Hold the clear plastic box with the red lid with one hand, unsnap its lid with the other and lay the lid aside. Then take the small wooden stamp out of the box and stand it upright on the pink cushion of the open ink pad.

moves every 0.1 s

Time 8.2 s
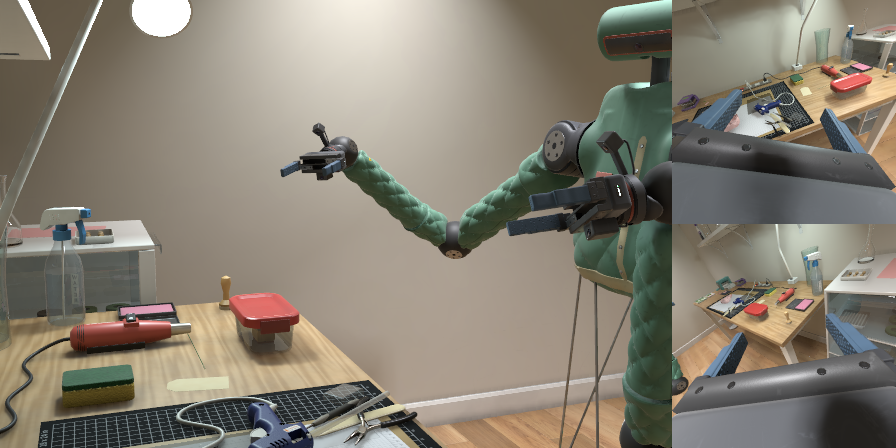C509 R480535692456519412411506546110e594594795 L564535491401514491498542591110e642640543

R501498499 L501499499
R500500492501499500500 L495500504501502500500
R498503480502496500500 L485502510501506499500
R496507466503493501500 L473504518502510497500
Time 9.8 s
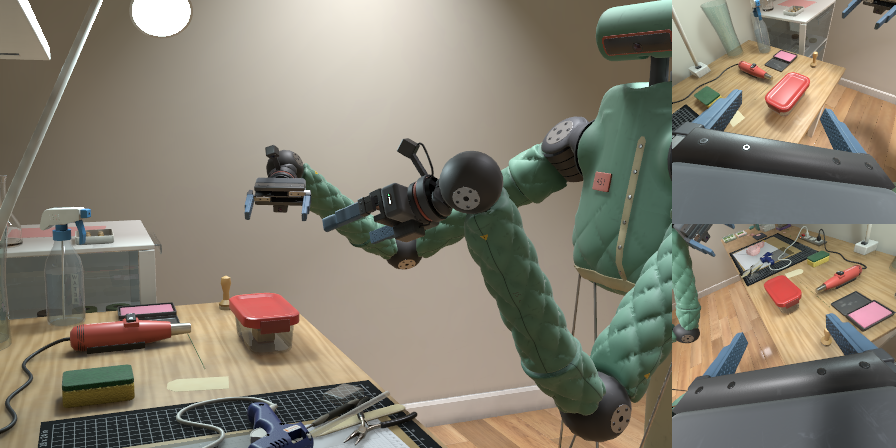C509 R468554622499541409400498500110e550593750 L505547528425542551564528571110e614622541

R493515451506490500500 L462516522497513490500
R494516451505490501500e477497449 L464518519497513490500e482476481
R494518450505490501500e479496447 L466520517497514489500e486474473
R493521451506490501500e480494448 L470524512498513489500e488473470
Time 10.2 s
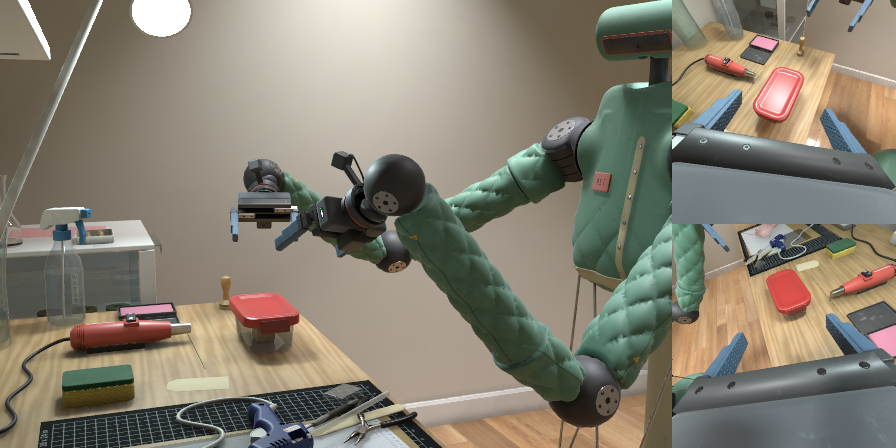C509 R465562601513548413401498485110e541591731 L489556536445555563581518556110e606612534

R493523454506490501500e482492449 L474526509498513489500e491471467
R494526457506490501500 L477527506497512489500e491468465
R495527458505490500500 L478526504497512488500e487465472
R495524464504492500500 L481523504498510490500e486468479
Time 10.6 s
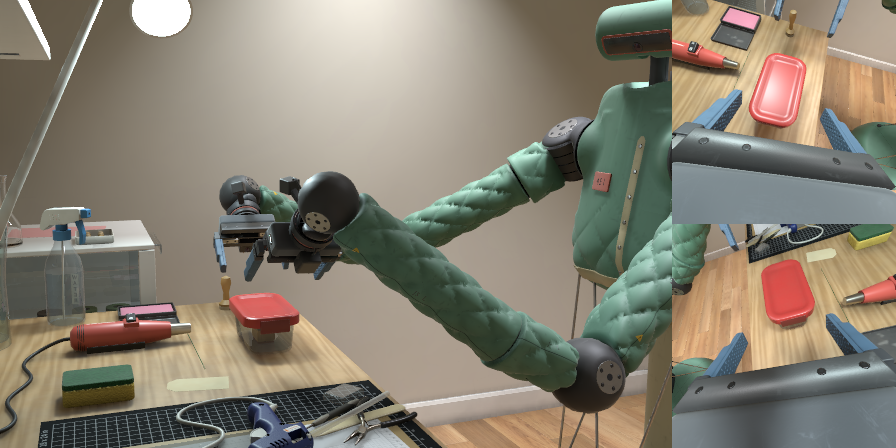C509 R462574583525555420405500470110e535587712 L478567539467565569592505539110e602600521

R496519471504494501500 L486518503498507492500e486474487
R498511483503496501500 L492510501499504495500e489483495
R501502494
R501499500
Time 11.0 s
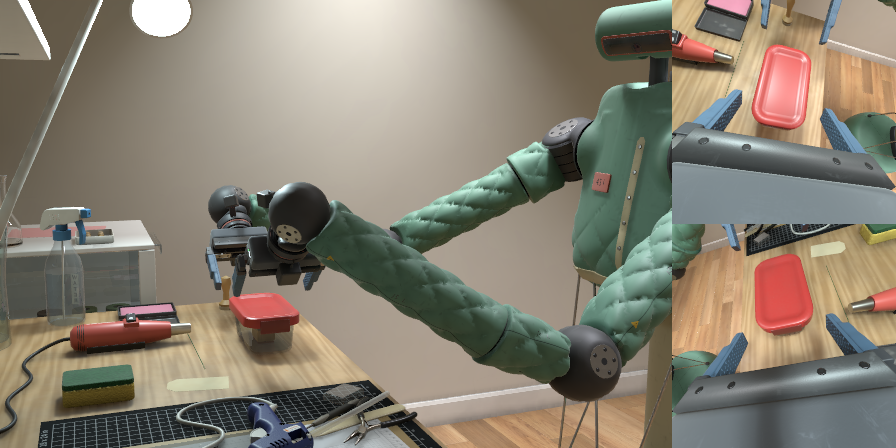C509 R461579577529557423406500465110e533585703 L475572539475567570594500534110e599594518

hold
hold
L501499500
hold
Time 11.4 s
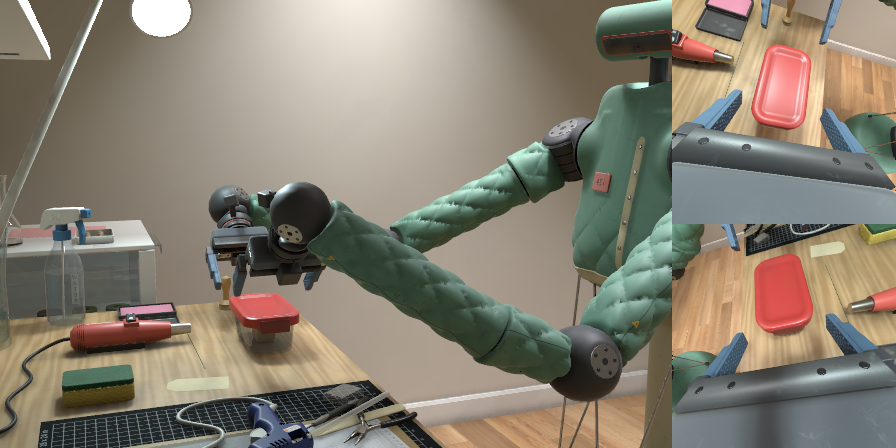C509 R461579577528557423406500465110e533585703 L475572539474567569594500535110e600594517

R501497501 L501497501
hold
hold
R501498501
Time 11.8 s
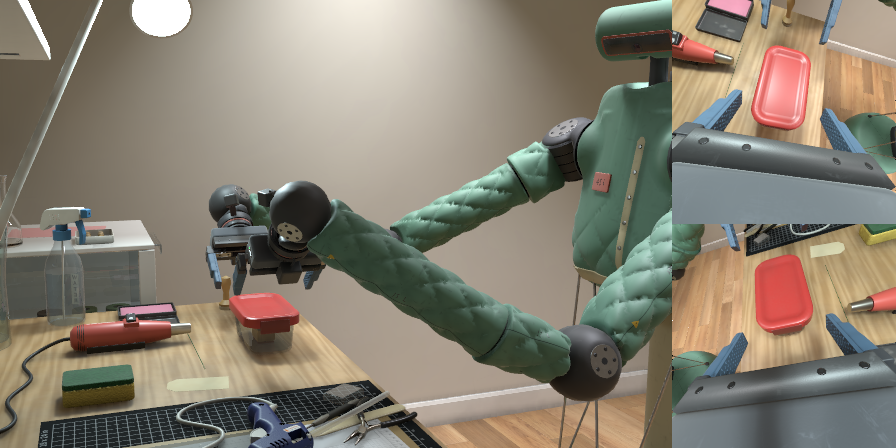C509 R461578577528557423406500465110e533585703 L475571539474567569594500535110e599594518

hold
R501500499 L501499503
R503506496 L497502512
R504512492 L493505523499501500500
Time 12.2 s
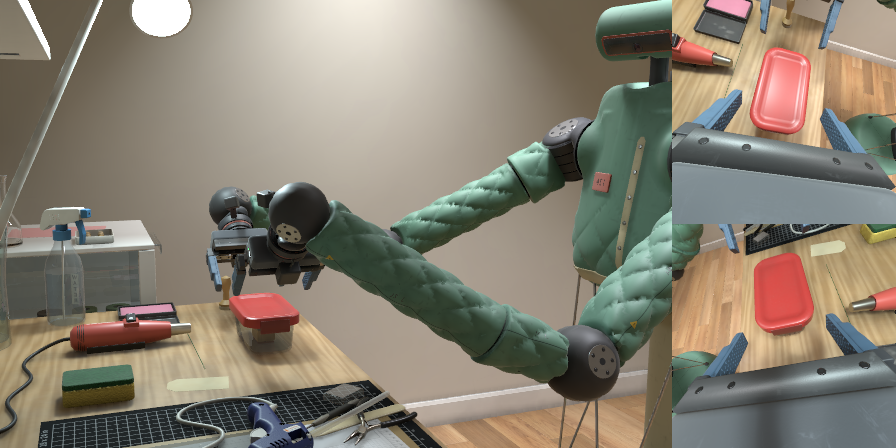C509 R461579577528558423406500465110e533585703 L474572541474567569594500535110e599594519

R505518489 L489508533
R506521486500501500496 L487510538
R506523485 L487513537
R506521485500500501491 L489513533
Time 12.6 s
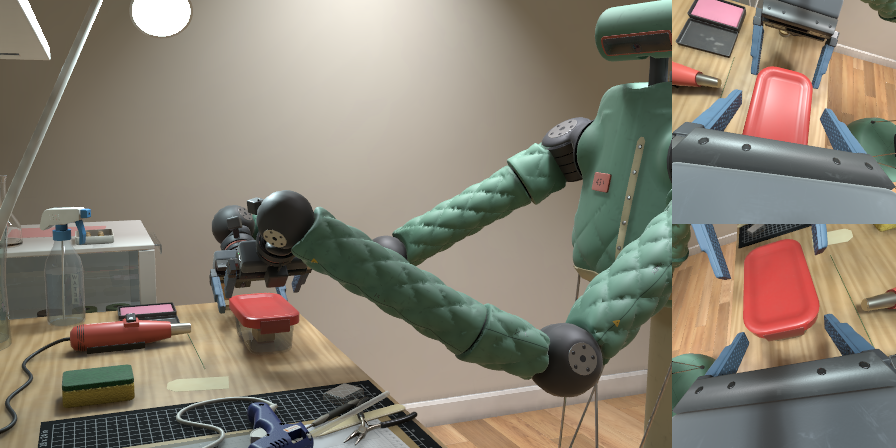C509 R463590570528557423406500466101e535589700 L468578557475568569594500534110e595596526

R506518486 L492515525
R505513488500501500495 L495514518
R505510489 L497515514
R505507491500500500500 L497513512
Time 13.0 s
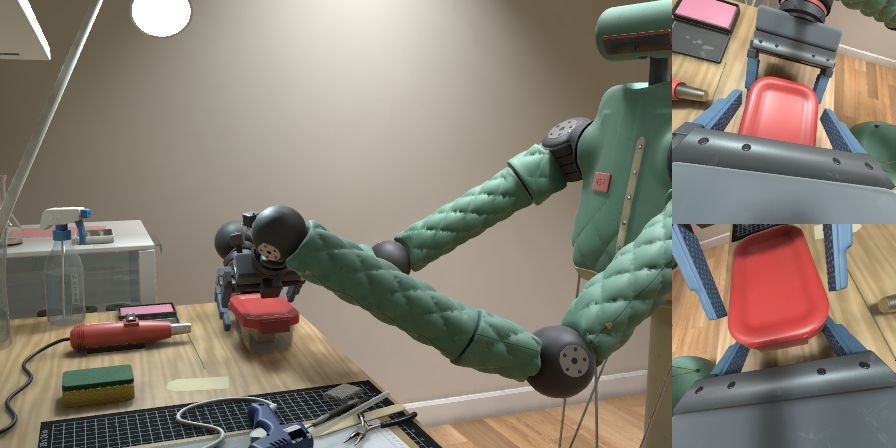C509 R465595566527557423406500467096e536592697 L466584564475568569594500534110e595598531

R503503494 L499507507
L500501502
hold
R501498501500500500460 L501498500500500500460
R501498501500500500460 L501498500500500500460
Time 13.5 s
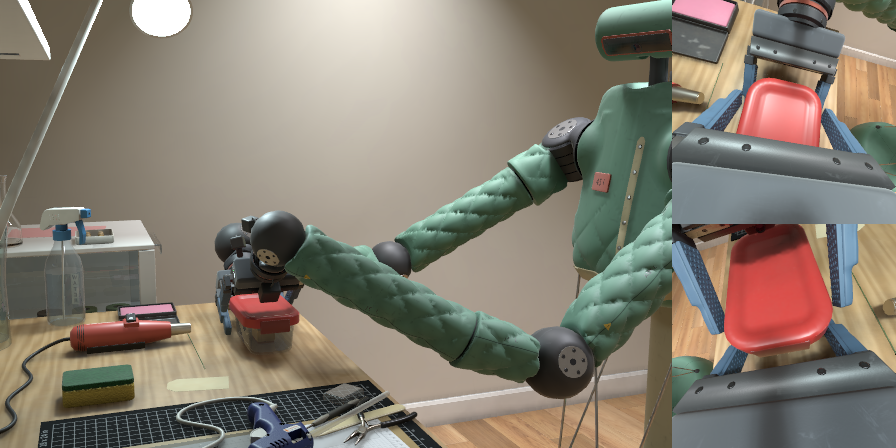C509 R466597564528557423406500466096e537592696 L465586566475568569594500534110e595599533

R501498500500500500460 L501498500500500500460
R501498500500500500460 L501498500500500500460
R502498500500500500460 L501498500500500500490
R502498500500500500490 L501498500500500501490
R501498500500500501490 L501498500500500501490
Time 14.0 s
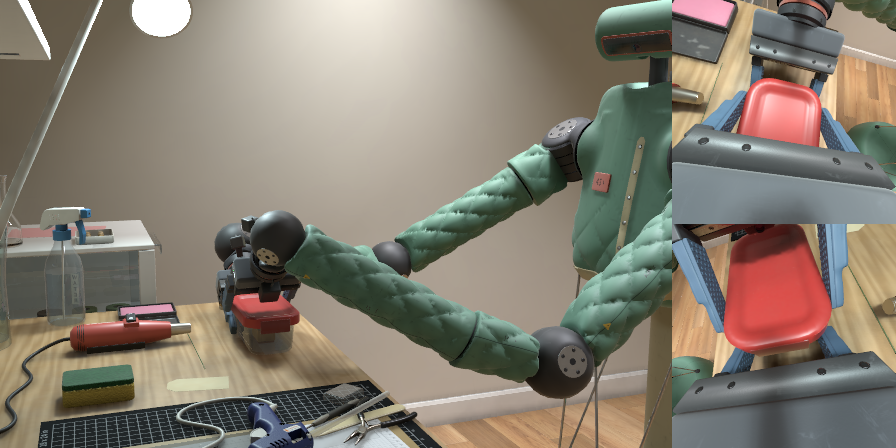C509 R466597565528557423406500466076e537592696 L465586566475568569594500534097e594599533

R501498500500500500490
R502498500500500500500 L501499500500500500500
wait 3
R501498499
hold
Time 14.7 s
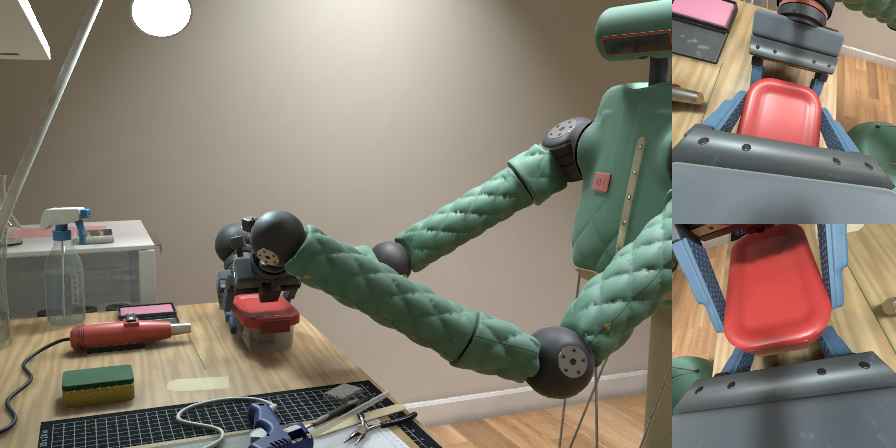C509 R466597564528557423406500466076e537592696 L465586566475568569594500534097e595599533

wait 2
L501498500
R501499500
R501501500 L501494500
R501503500 L501490500
L501483500
L502480498
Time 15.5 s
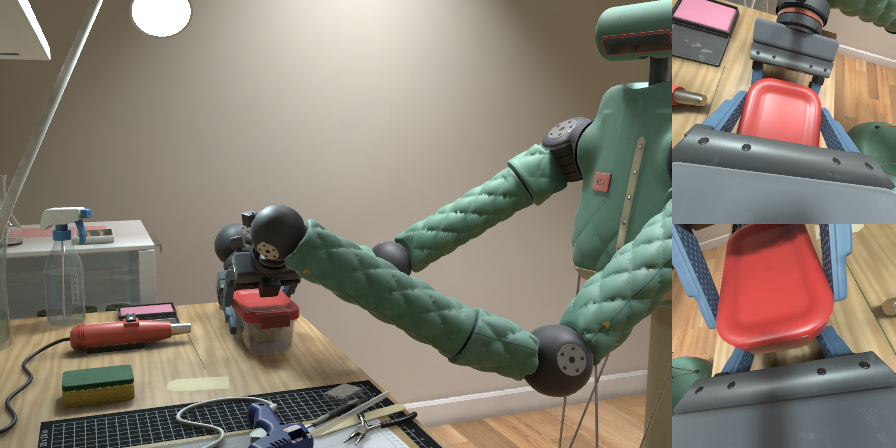C509 R466597564528557423406500466076e537592696 L465583566475568569594500534097e594598532

L502480497
L501480497
L501486499
hold
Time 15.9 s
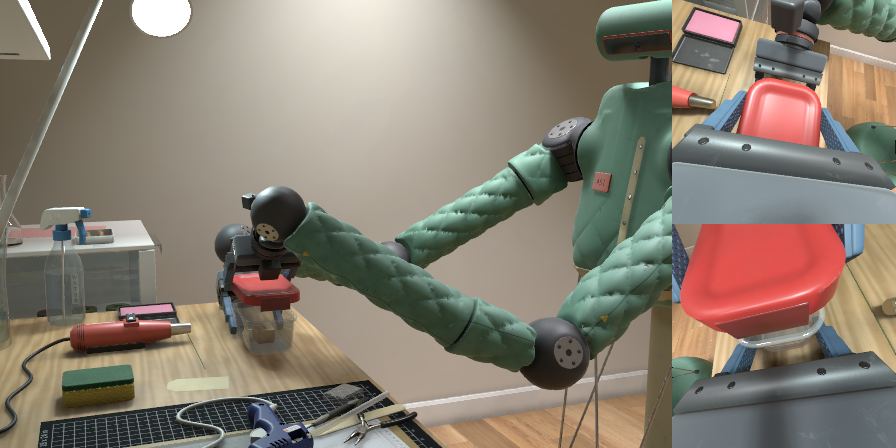C509 R466597564528557423406500466076e537592695 L465576565475568569594500534097e592595532

hold
hold
R502501500501500500534 L503497489500495500500
R502499500 L505495479500489500500
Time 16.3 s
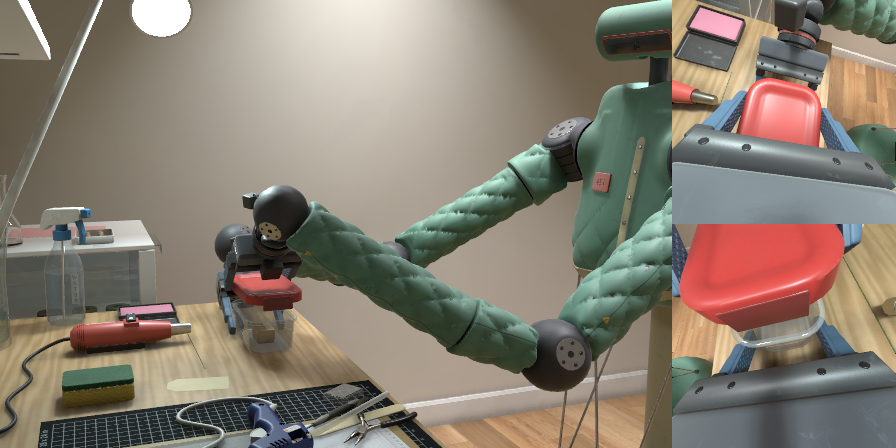C509 R466597564528557423406500466080e537592695 L466576564474568568593500536097e593595531

R502498500 L507495470500485500500
R501496500 L507494468500482500500
L506496469500481500500
L504498473500481501500e515510490
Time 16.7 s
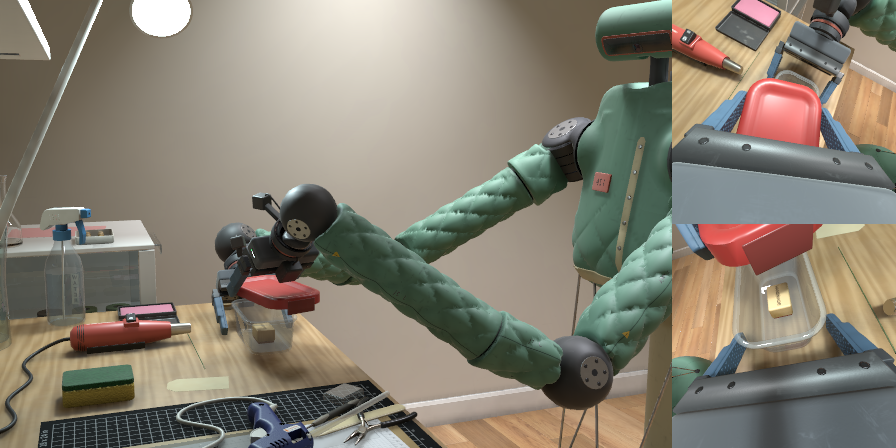C509 R466597564528557423406500466110e537592696 L468574551458568560581500558097e600601526

L503499474500481501500
R500497502500501500500 L502500475500481500500
R498490507501504500500 L502500475500480500500
R495481511502508499500 L503500476500480500500
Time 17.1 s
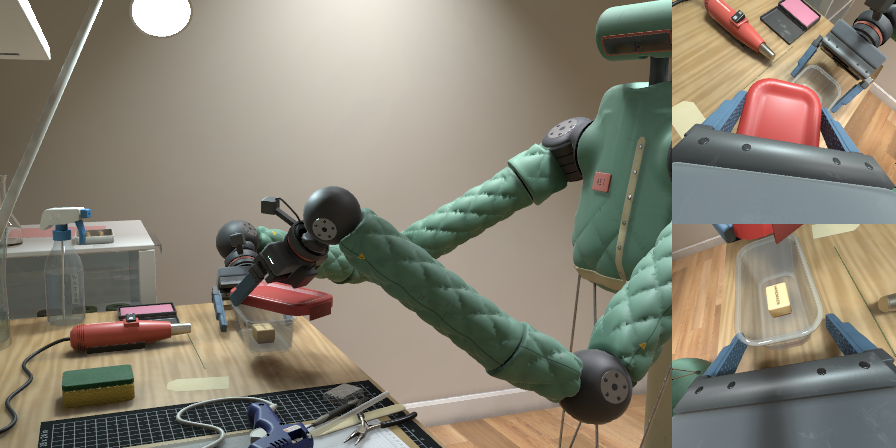C509 R465596565526558423405501468110e537592697 L469575541443568546562500578097e606605523

R496475509503513499500e497496507 L503499476500480500500
R498475503504516498500e497496504 L503499476499481500500
R498476500505518497500e497494503 L503500475499481500500e505509505
R498477499505518498500 L503500475500481500500e499513521
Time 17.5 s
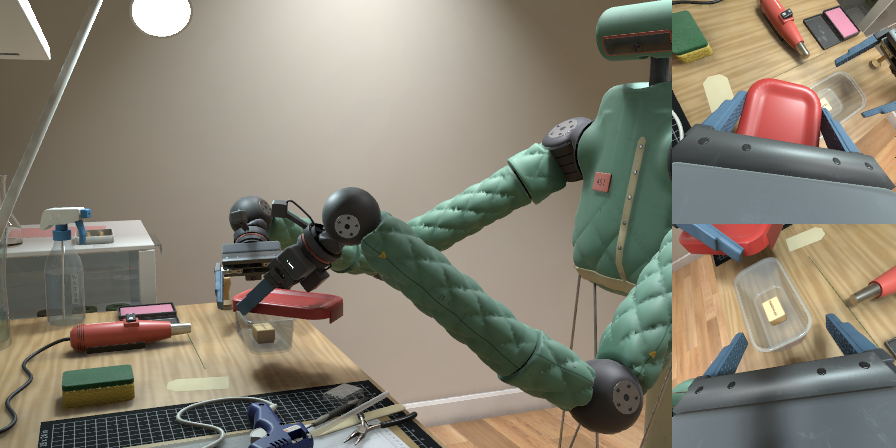C509 R463585567509563422400505493110e535590702 L470575529431568525535500594097e610610523

R500482498505517498500 L503501476500481500500e494516536
R500484497505518498495 L504503476500480500500e491517545
R501487496505518497500 L504505476499480500500e490514548
R503489495505518498491 L504509477499480500500e490513550
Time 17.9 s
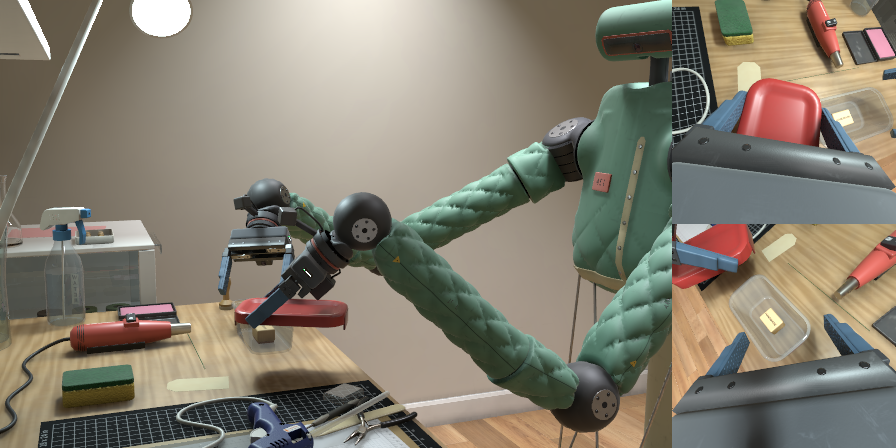C509 R463579566491568427402508520101e534587704 L471577518426567505507500600097e608617539

R503492494505517498500 L504516479499481500500e492512551
R504495493505517498495 L504526482500482500500e494512553
R505497492505518497500 L503533487500485500500e496510554
R505497493505518497496 L503535493499489499500e497508551
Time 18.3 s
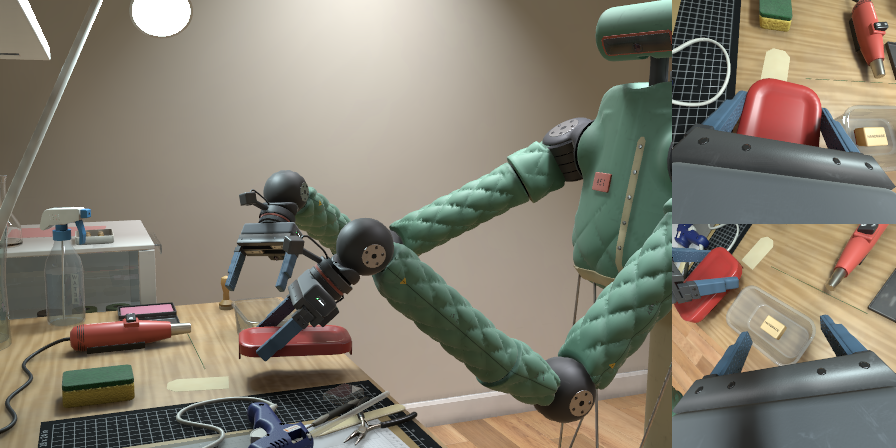C509 R464578563476574437411509545092e533585701 L473589511427568488484499599097e606622561

R506497492505518498500 L502529498499494499500e500505534
R506498492506517498495 L501519500
R506498492506518498500 L501509500500499500500
R506499492505518498496 L501502499500500500513
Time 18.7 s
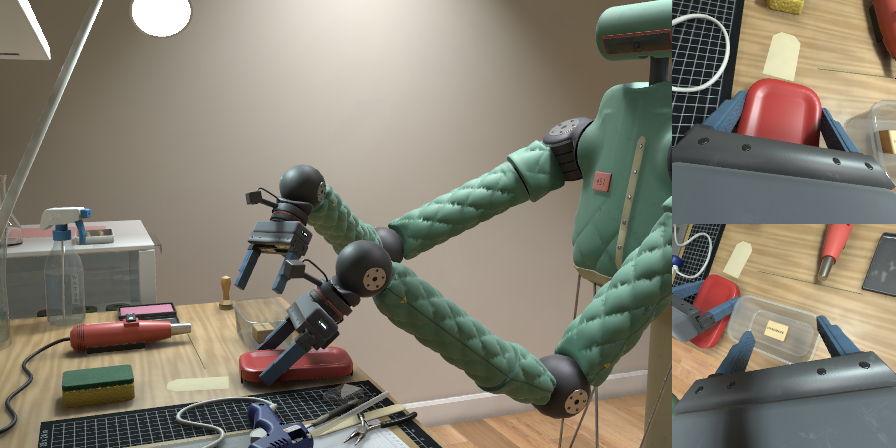C509 R466577560465579449423508564087e531583695 L473596511428568485480500598097e607624570

R507499492505518498500 L500499500500500500500
R507499493505518497495
R507498493506518497500
R507498493506517498496
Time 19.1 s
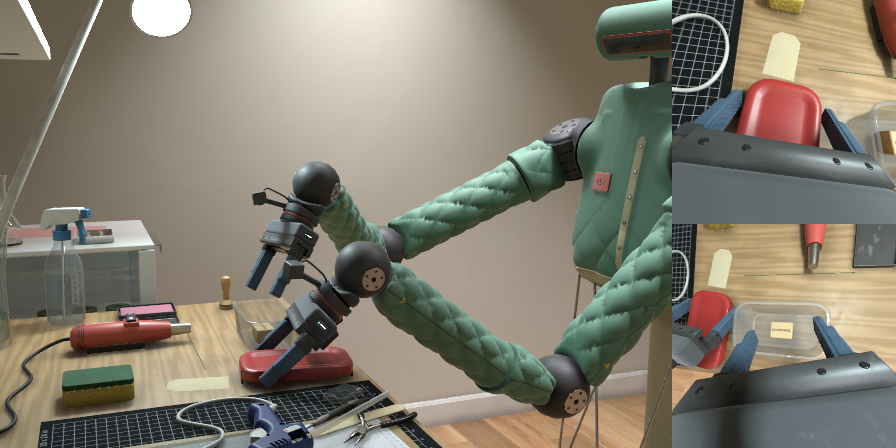C509 R469578557456584467446504584074e531581686 L473596511428568485480500598110e607624570

R507498493505517498500e496487476
R507499494505516498500e493481482
R505498496504512498500e493480487
R504497498502508499500e495486490 L501498501
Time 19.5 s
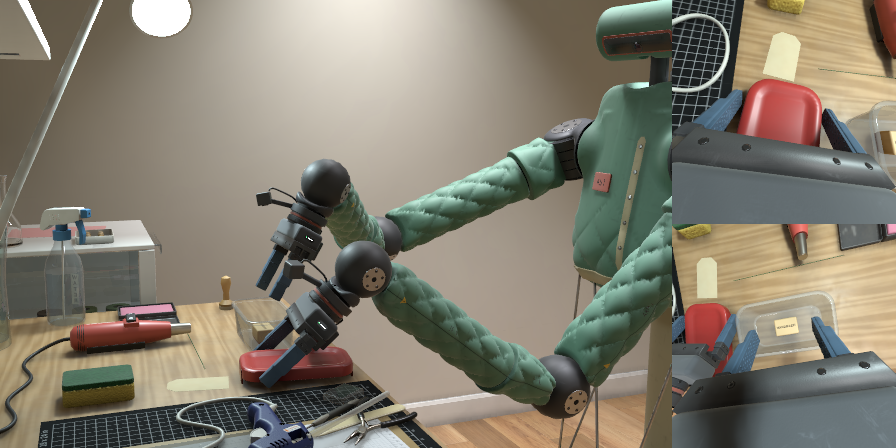C509 R471578555453586482464500593074e528574679 L473596511428568485480500598110e607624570

R502498500501504499500e498493494
hold
R501498500500500500500
hold
R501500500500500500486 L501496500
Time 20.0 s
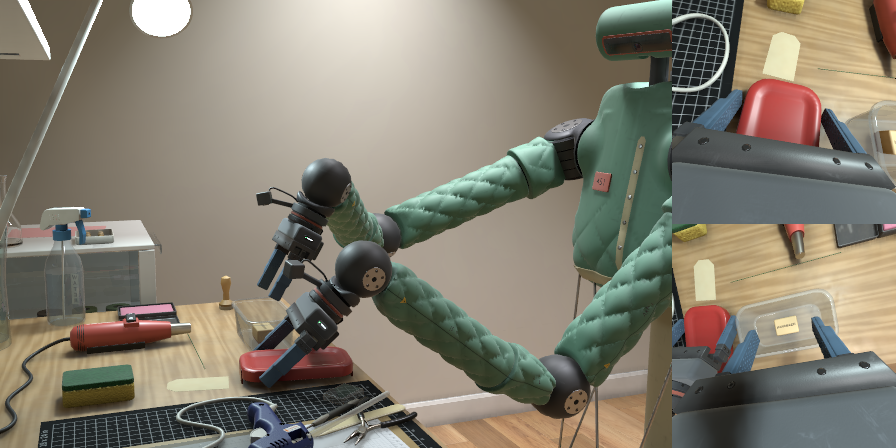C509 R471577555453587483466500594074e528572678 L473596511428568485480500598110e607624570

R499505499e498495501 L504485501
R498512499e495490504 L508472501
R496516499e498496502 L514462501
R496519498500501500500e502504497 L521458501
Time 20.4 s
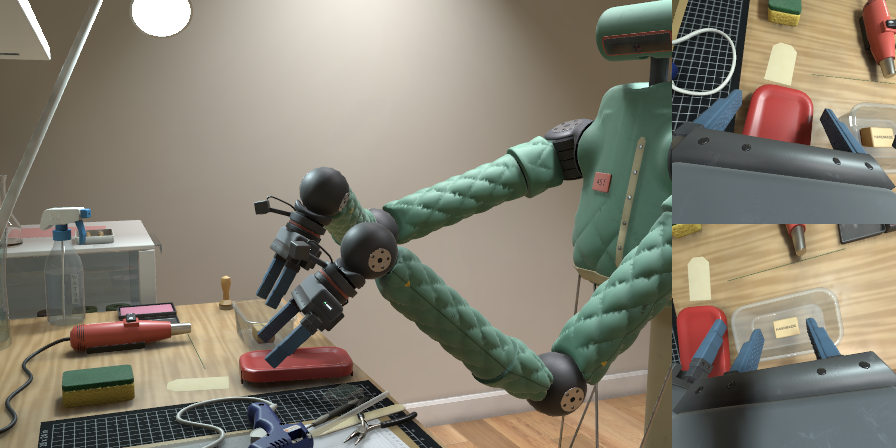C509 R470582554453587483466500594060e526569680 L476587511428568485480500598110e605623569

R497520498e504508496 L532459501
R499517499e505510497 L540463500e497498508
R500515500 L543467499e495497517
R500514500 L542468500
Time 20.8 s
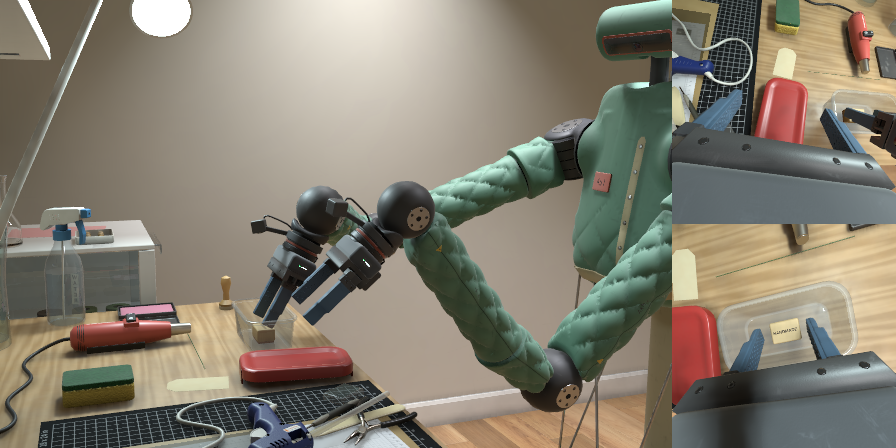C509 R469590553453587484467500594060e528572680 L489573511428568485480500598110e603621572

R500513500 L534475500
R500511500 L525482500
R500506500 L514490500
R501501500
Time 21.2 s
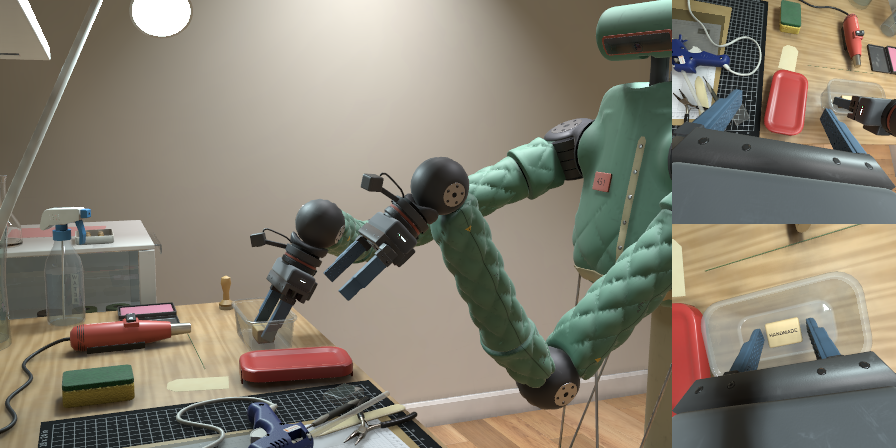C509 R468596553453587484467499594060e529575680 L502564511428568485480500598110e603621573

hold
R501498500499500500460
R501498500499500500460
R501498500500500500460
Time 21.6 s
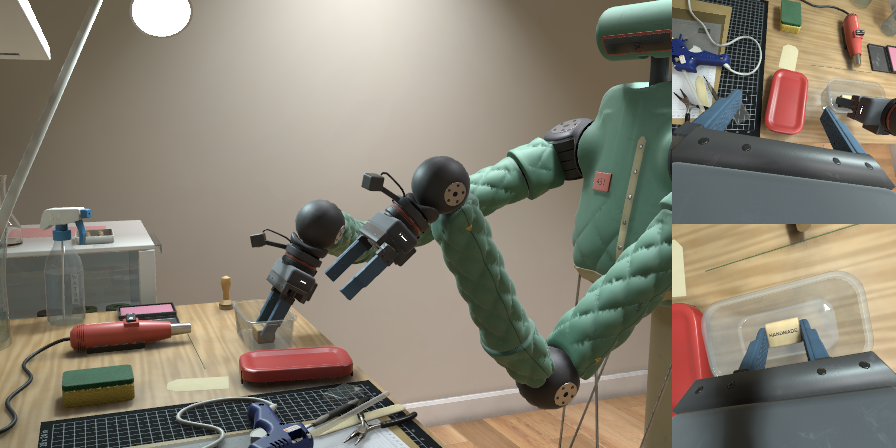C509 R468596553453587483467500594043e529575681 L502564511428568485480500598110e603621573

R501498500500500500460
R501498500500500501490
R501498501500500501490
R501498501500500500490
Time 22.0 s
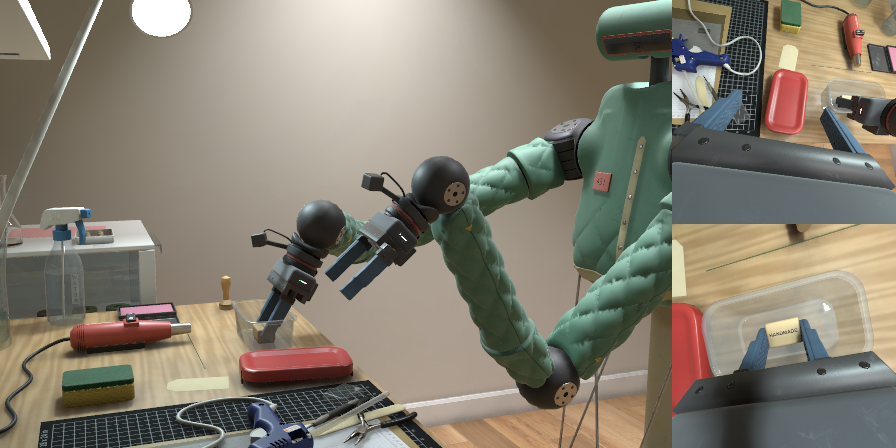C509 R469596553452586484467500594043e529575681 L502564511428568485480500598110e603621573

hold
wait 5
R501498499
hold
hold
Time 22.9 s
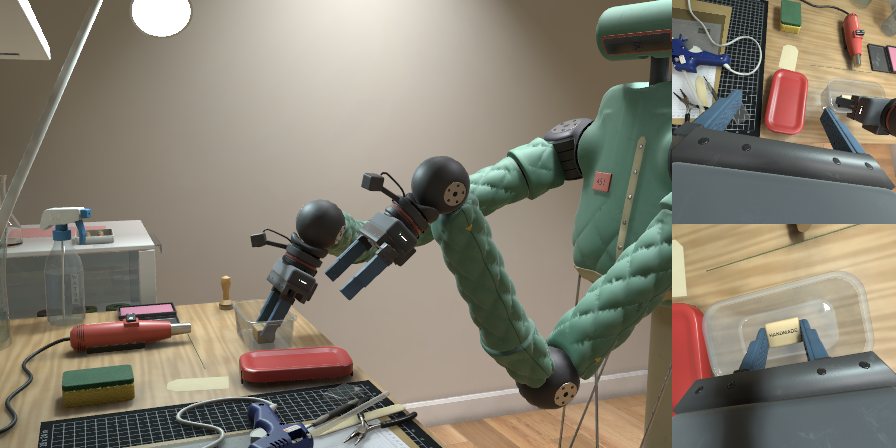C509 R468596553453587484467500594043e529575680 L502564511428568485480500598110e603621573

hold
R501483500
R501467501
R500452501
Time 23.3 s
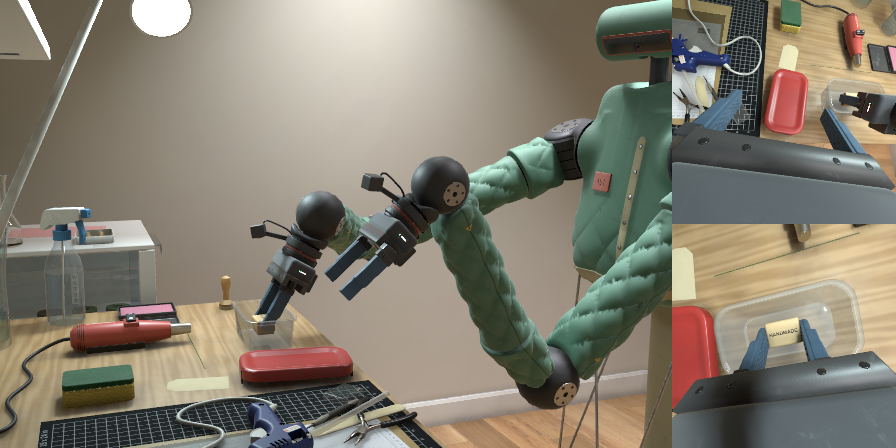C509 R468592553453587483467500594043e527572680 L502564511428568485480500598110e603621573

R496450504
R481461513
R465477524
R454491531
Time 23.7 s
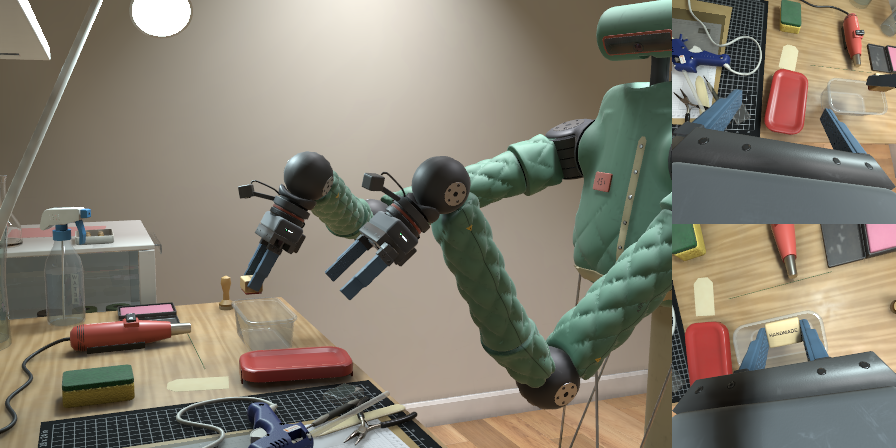C509 R460574558453587484467500594043e524563682 L502564511428568485480500598110e603621573

R454498531
R453500531
R454500531
R454499531
